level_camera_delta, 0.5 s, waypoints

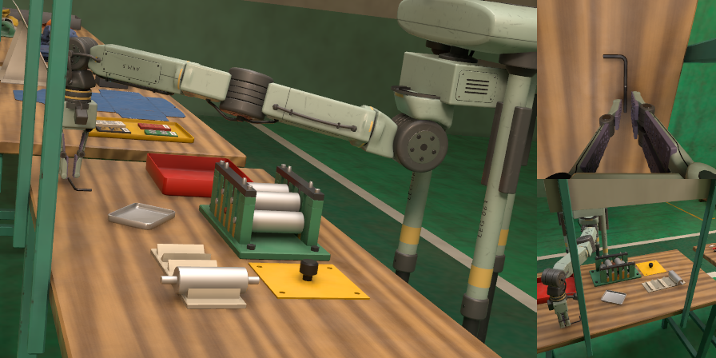R -368 445 1860, 0 100 0, -93 0 -37, 15. Base. Camera 474, 3 22 98, 99 -13 0

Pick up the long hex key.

R501514501500501500500 B500500500
